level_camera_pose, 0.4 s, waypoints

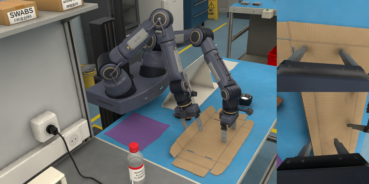R 196 830 1152, 27 94 -21, 75 -34 -56, 71. L 365 865 1140, 2 100 -1, -60 0 -80, 109. Base. Camera 880, -4 47 88, 100 8 0
R549707538527594479575466444071 L591716535502600499440500420109 B500500500

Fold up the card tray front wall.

R552705536528594479575465444070 L590722537502600503440504420110
